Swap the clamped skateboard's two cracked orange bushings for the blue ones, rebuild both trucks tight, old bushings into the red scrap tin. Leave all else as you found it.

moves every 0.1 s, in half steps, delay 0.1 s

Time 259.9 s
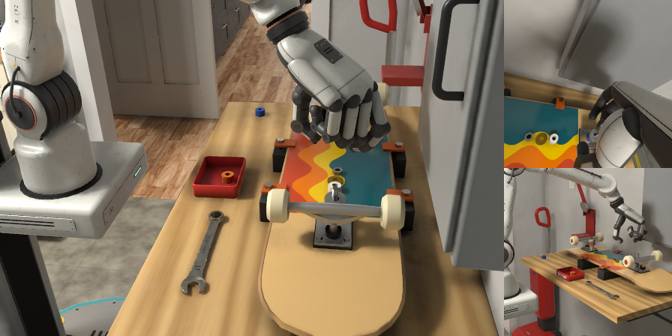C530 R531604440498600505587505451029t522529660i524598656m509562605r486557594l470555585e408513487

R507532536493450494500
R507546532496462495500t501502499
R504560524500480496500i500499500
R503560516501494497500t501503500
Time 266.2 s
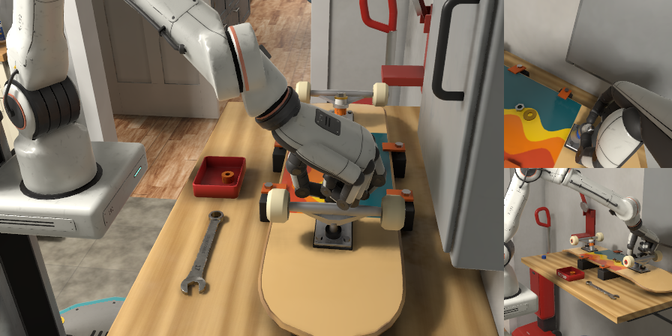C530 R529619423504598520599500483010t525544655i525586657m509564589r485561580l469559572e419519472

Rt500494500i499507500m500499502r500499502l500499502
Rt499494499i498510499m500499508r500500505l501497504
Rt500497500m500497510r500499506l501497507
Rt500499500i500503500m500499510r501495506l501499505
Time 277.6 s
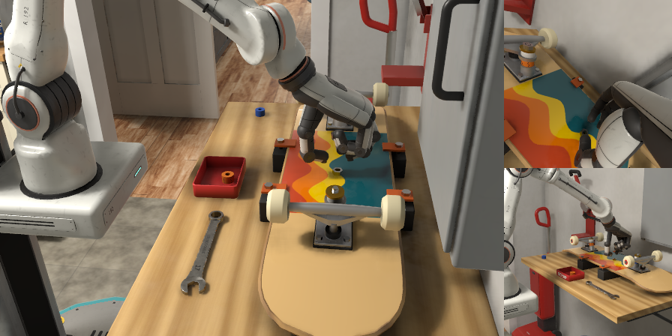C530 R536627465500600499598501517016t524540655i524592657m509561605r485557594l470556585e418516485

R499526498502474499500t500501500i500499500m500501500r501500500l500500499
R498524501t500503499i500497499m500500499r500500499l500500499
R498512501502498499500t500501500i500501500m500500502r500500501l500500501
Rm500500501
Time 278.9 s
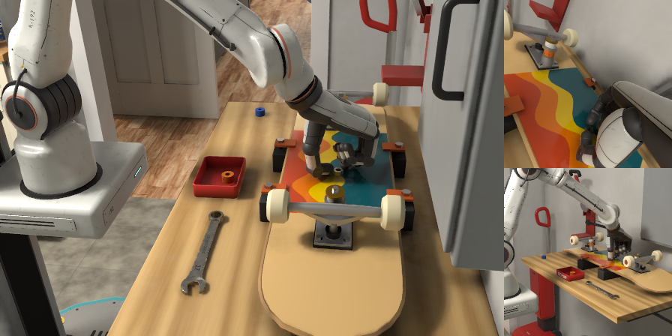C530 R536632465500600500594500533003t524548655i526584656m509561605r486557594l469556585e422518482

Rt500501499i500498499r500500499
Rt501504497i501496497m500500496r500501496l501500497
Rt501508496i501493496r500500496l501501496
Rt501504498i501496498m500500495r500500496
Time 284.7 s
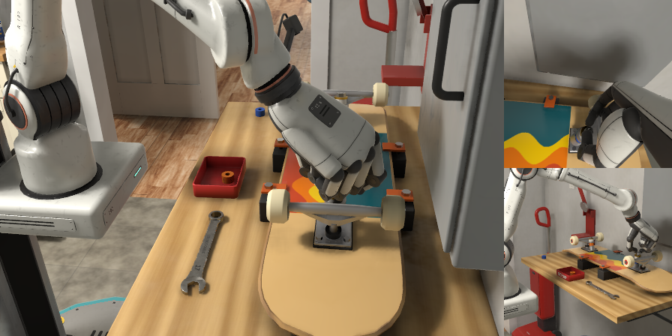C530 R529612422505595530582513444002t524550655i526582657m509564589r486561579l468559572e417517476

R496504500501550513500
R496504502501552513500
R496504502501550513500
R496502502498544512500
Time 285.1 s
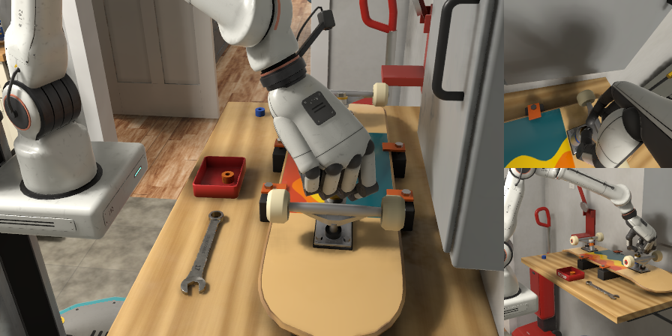C530 R529612422510595528550520416002t526549655i526581657m509564589r486561579l468559572e417516480

R496502502500534509500
R496502502501520506500
hold
hold
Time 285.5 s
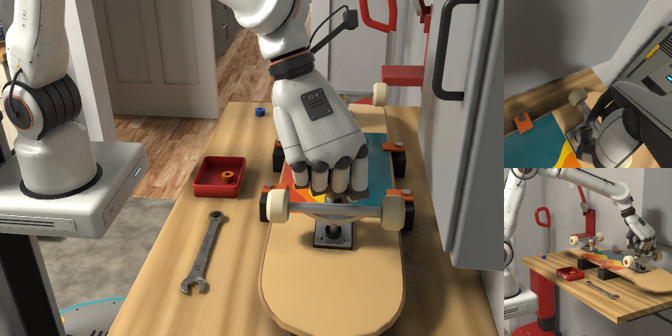C530 R529612422510596527535522409002t526549655i526581657m509564589r486561579l468559572e418517480

Rt500508497i501492496
R496502502t500503499i501497499
Rt500499500i500501500
Rt500498500
Rt500497500i500502500
Rt500497500i499503500
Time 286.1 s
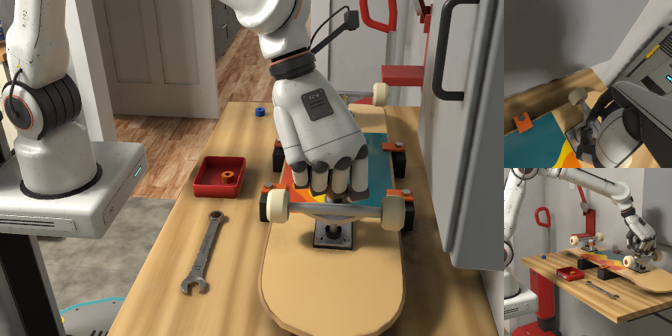C530 R529613422510596527535522409004t526548655i526582657m509564589r486561579l468559572e418517480

Rt500495500i499507500m500499502r500499501l500499501
Rt499496500i499508500m500499508r500498506l501498505
Ri499505500m500497511r500498505l501498504
Rm500498511r500498509l501498507
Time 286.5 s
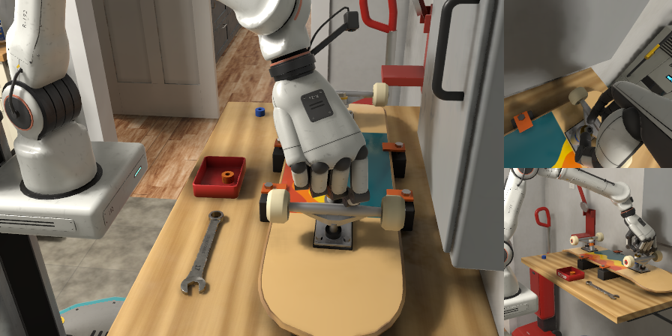C530 R529613422510596527535522409011t525544655i525589657m509563592r486560582l468558574e418517480

R498496501m500499508l501499505
R497484497m500500503r500499507l500500504
R496470495m500501503r500500503l501500502
R494456492r500500503l501500502
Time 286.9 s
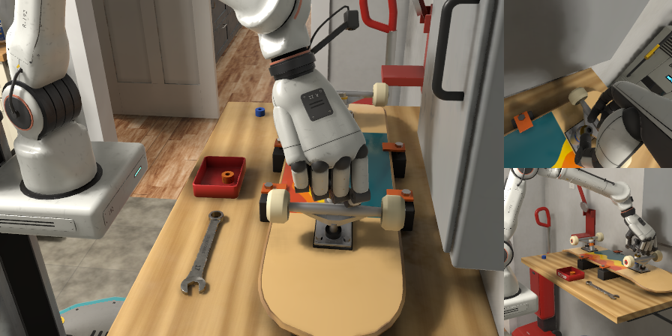C530 R529611422510596527535522409012t525542655i524591657m509561603r486557592l469556581e418516481

R492448491l501500502
R493450490l500500502
R494460492l500499502
R496478495
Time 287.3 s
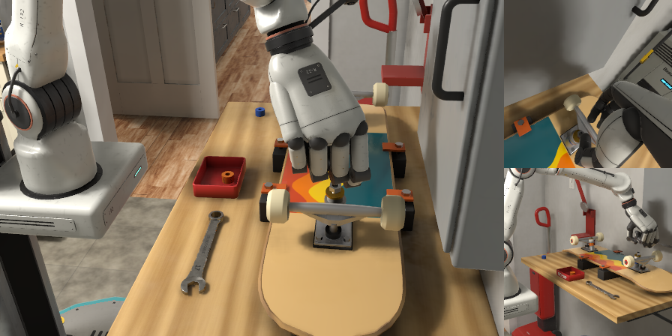C530 R528601419510596527535522409013t525542655i524591657m509562605r486557594l469556584e416516481

hold
R498498501
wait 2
Rt500497504i500502504m499500505
Rt500483516i497521518m498505528
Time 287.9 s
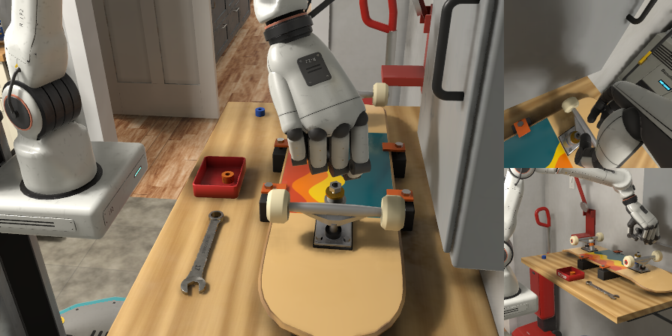C530 R527599419510596527535522409013t525542655i524591657m509562605r486557594l469555585e416516481

Rt500466521i503541521m497535559
Rt500453515i509548512m498569563
Rt498460504i508528503m500578538
Rt497478497i506513498m503545510
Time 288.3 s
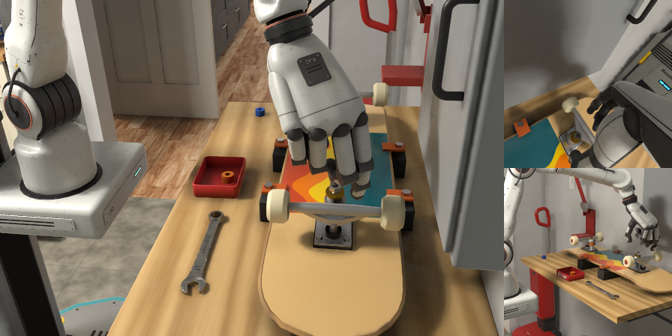C530 R527599419510596527535522409108t524498678i530641679m506613675r486557594l469555585e416516481

Ri503504499m503522500
hold
hold
hold
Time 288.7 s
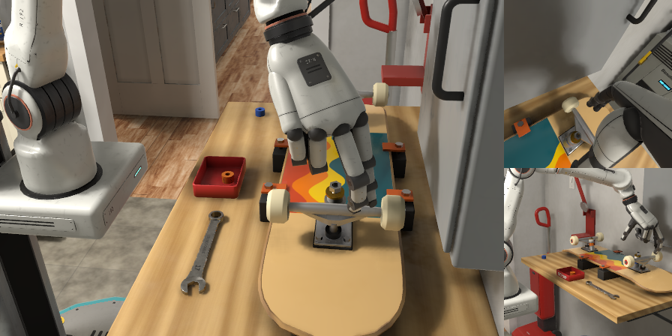C530 R527599419510596527535522409136t522485675i534648677m509648678r486557594l469555585e416516481

R498500501498478494500t500509502i500496501m500497500
R499502503494456487500t500515502i500490501m500491500
R498502501495446485500t500517501i500488500m500489499
R497502499495446485500t500512500i500490500m500489500
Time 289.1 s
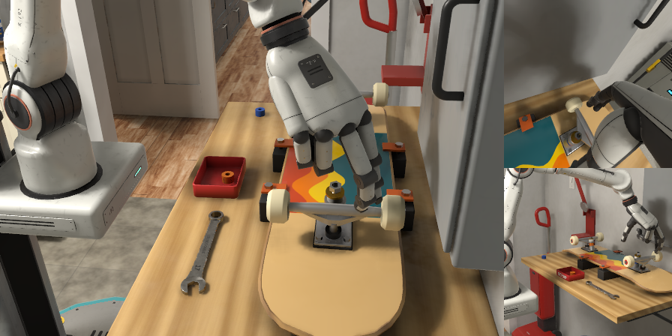C530 R528600420509596527554518418123t521497677i534640679m509642678r486557594l469555585e413515481

R497502499495448485500t500511500i500489500m500488500
R497502499497448484500t500512500i500488500m500488500
R497502499497448484500t500514500i500489500m500488500
R497504499497450484500t500511500i500489500m500488500
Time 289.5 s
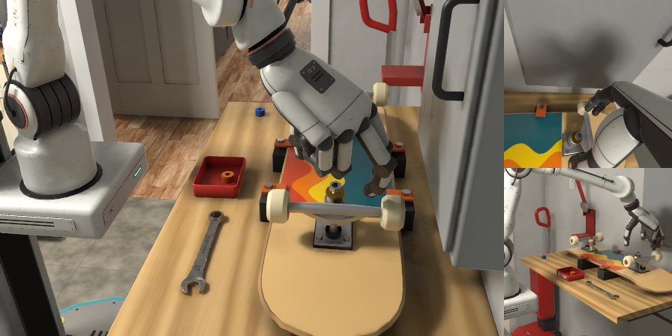C530 R528601419507596527584509446092t522513677i533624678m509627678r486557594l469555585e413516478

R498502501495448485500t500509500i500489500m500488500
R498502501495448485500t500508500i500489500m500488500
R500502500497448484500t500508500i500488500m500488500
R498504501497446484500t500508500i500488500m500488500
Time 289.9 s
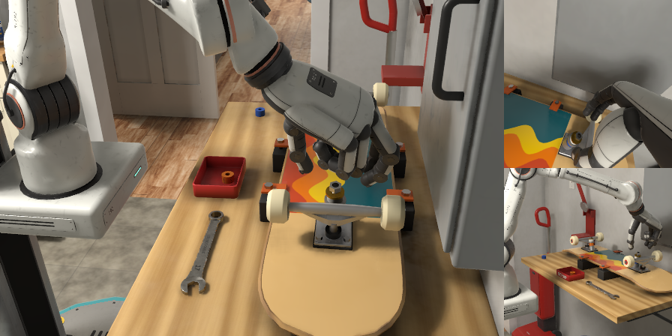C530 R528601419507596526597499477068t522524677i533612678m509613678r486557594l469555585e415517474

R498504501497446484500t500509500i500487500m500488500
R498504501498446486500t500509500i500487500m500488500
R498502501498446486500t500510500i500487500m500488500
R498502501498446486500t500510500i500494500m500494500
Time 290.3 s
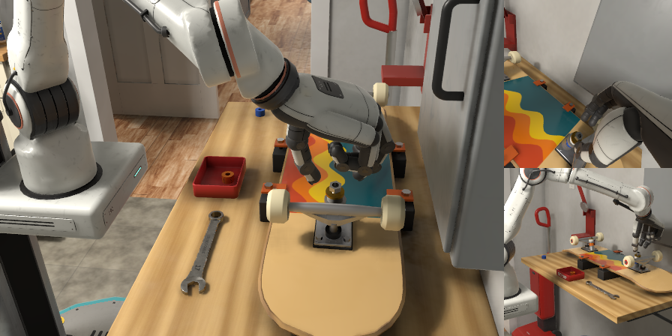C530 R528603420507597525597487522037t522536677i534593678m509595678r486557594l469555585e423523462

R498504501496446486500t500505500i500496500m500495500
R498504501496446486500t500504500m500497500
R499504503498446486500t500501499i500497499m500499499
R496504502499446487500t500506498i500496499m500497499r500500498l501501498
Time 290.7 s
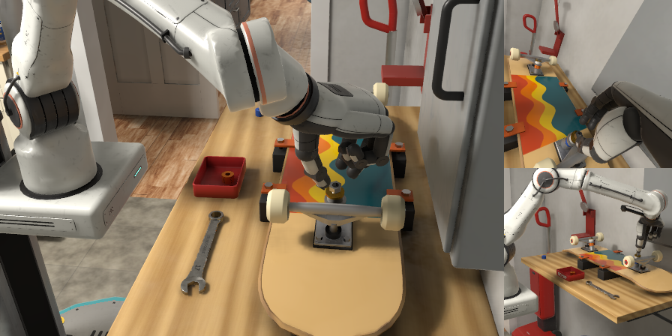C530 R528603420508597524578479559023t522543677i534588678m509588678r486557594l469555585e431532453

R497512503499462492500t500501500i500499500m500499500r500499500l501500500
R498518505499480498500t500505500i500498500m500498500r500500499l501500499
R499522507500492500500t500508498i499497499m500496499r500500496l500500497
R499524507t500499500i500502500m500500501r500500501l500500501
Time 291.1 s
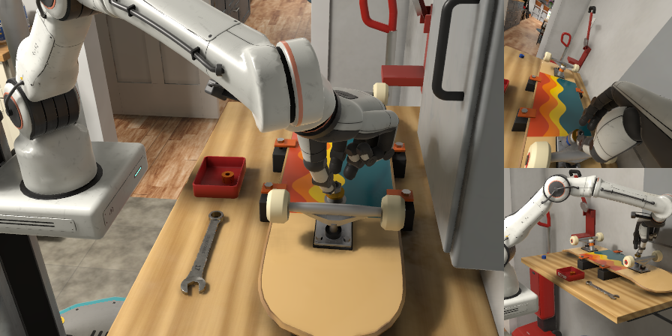C530 R528607420507597524560476576016t522548676i534585678m509586677r486557593l470555584e436537450

R498516505m500502501r500500502l500500502
Rt499494502
R499500503t500498501m500501500
hold
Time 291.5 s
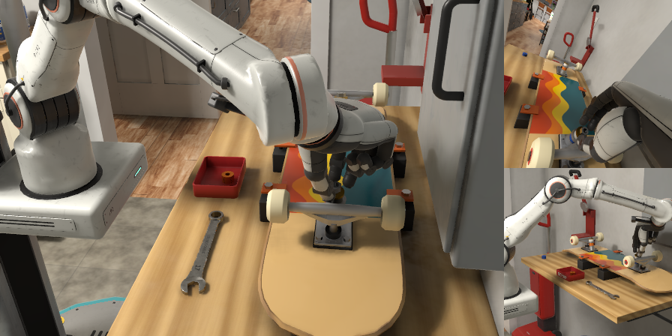C530 R528610421507597525560476576021t521545677i534587678m509587678r486557594l470556585e437538449

hold
R498498501500502500500t500503500i500499500m500498500
R498498501500504500500t500506500i500495500m500495500
R499496503501506502500t500506500m500495500
R499496503501510502500t500505500i500495500m500495500
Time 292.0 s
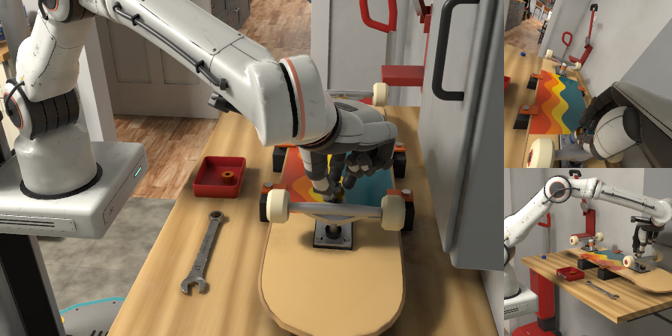C530 R528610421507597525562476575012t521549677i534583678m509583678r486557594l470556585e436537450

R497498503501516502500t500504498i500499499m500499499
R497500503500528504500t501512495i499496498m500496497r500500497l500500497
R497500503500550511500t502520493i498493497m499493496r500500496l501500496
R497498503502570514500t503523492i498491497m499491496r500500496l501501496
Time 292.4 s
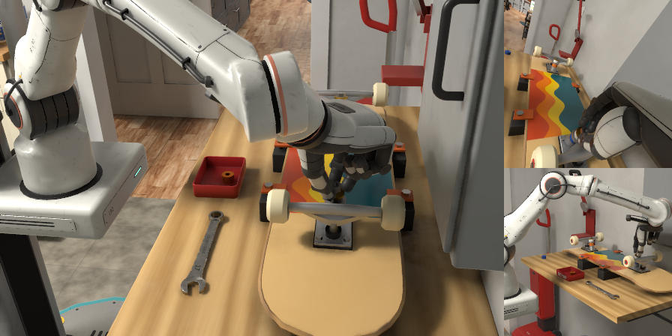C530 R528610421507597524578479558007t521552676i534582677m509579676r486557591l470556582e431531455

R498496505503580516500t505532488i497485495m499489495r500500496l501501496
R498496505500580515500t504530488r500500496
R500496504499576513500m500491496r500501496l501501497
R501496506499568513500t504527490i497487495m500492497r500501496l500501497
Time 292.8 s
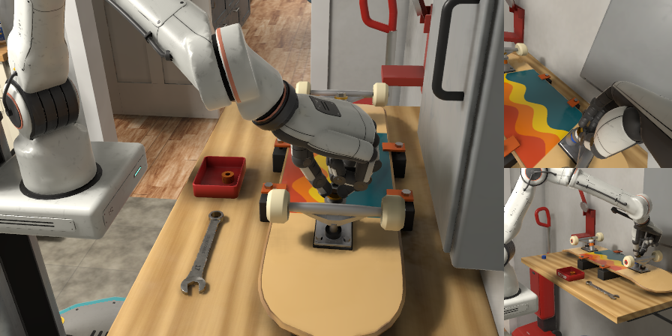C530 R527610421508597522599489512004t521553676i533581677m508578676r486557587l470557578e421522465

R500498504499562513500t503522492i498490496m500494498r499501496l500501497
R502498504498552510500t503517495i498492497m500496499r499501496l500501497
R502500504498546510500t503516495m500497499r499501496l500501497
R502500504500546509500t502515495i499494498m500496498r500501497
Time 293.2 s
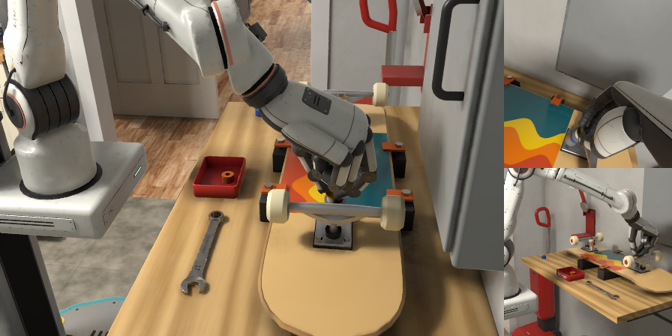C530 R527610421509598520595497469005t521553676i534581677m508578676r486558582l469558574e414516476

R499500503500544509500t502515495i499495498r500502498l500501498
R501500502500542509500t502514495m500497498
R501500502498540512500t502514495i498494498m500496498r499502499
R501500502500540511500t502516494i498493497m500495498
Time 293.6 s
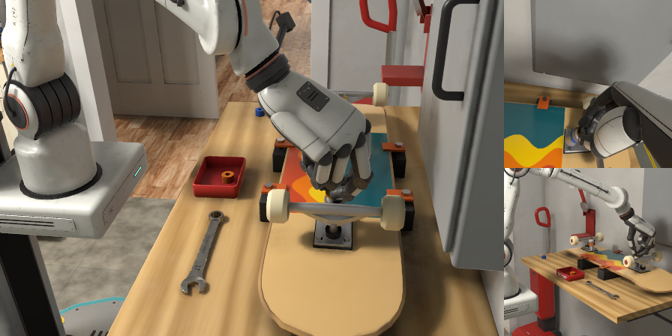C530 R527610422509598518580504440006t521553676i534581677m508579676r486560579l469560572e411515481

R501500502500542511500t503518494i498491497m500493498
R501500502500546511500t503521493i498490497m500493497
R503500501498548512500i498490496m500492496
R502500499498540512500m500493497
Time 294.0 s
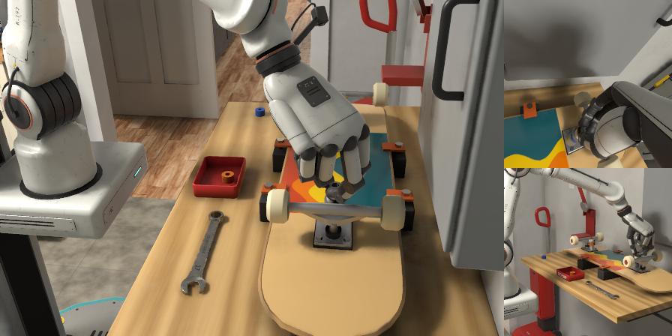C530 R528610422508598517556510418005t521554676i534581678m508579676r485561579l469560572e412515483

R502500499499522507500t503519493
R499500498i498492497
R499500498
hold
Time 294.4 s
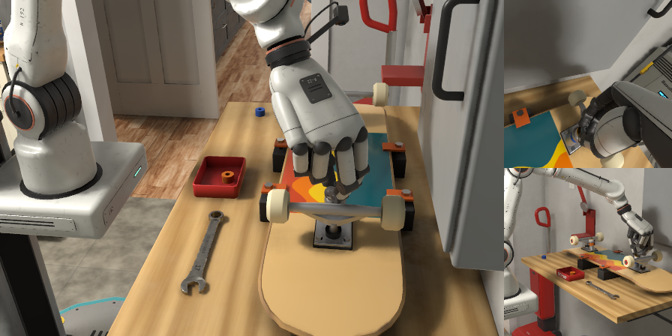C530 R528610422506599515543511410005t521553676i534581677m508579676r485561579l469560572e415515483

Rt501511496i499495498m500496498
R499500498500496500500t500502500i500499500m500499500
R499498498499490498500t500499500i500501500m500501500
R499498498498486496500t500499500i500502500m500502500
R497498499500480496500t500499500i500502500m500503500
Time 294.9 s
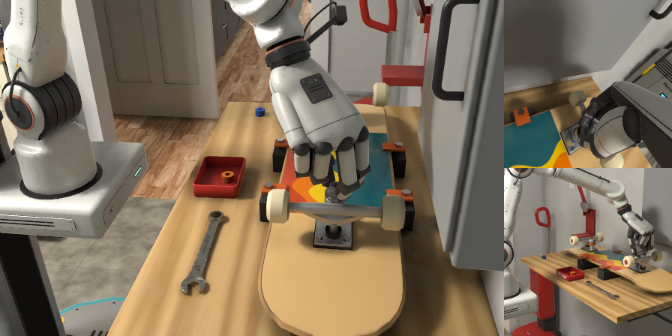C530 R528610422506599515546511412008t521551676i535582677m508579676r485561579l469560572e415515483

R497498499499468494500t500498500i500503500m500503500
R497498499498458490500i500503500m500503500
R497498499500456489500t500498499i500501500m500503500
R497498499500456489500t500499499i500499500
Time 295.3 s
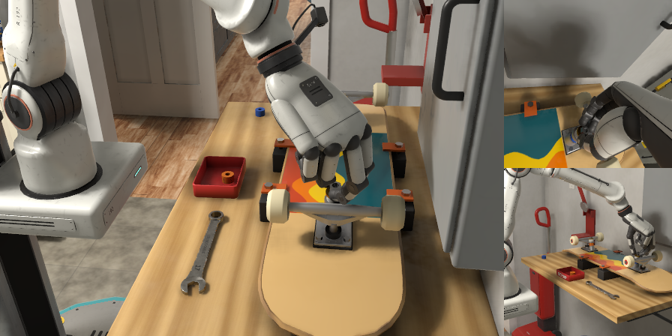C530 R528610422506599516565508425013t521549676i534585677m508583676r485561579l469560572e412515483

R497498499500458489500r501500500l499500500
R497498499500460489500t500499500i499500500r501498503l499499502
R497498499500458489500t500499501m500501501r501498506l499500504
R498500501500456489500t500498501i500502500l501499505
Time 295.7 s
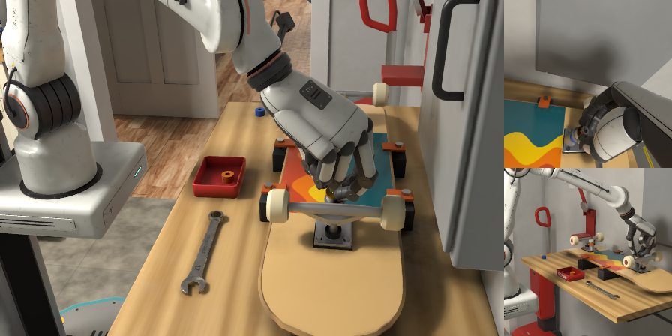C530 R528610421508598517588501452015t521548676i534585677m508585676r486559581l467559573e412515480

R498498501502454488500i500502501m500502502r499499509l502497508
R499498498501452487500l502498505
R499498498501446487500r499499506
R500498500501438487500r500500503l501500502
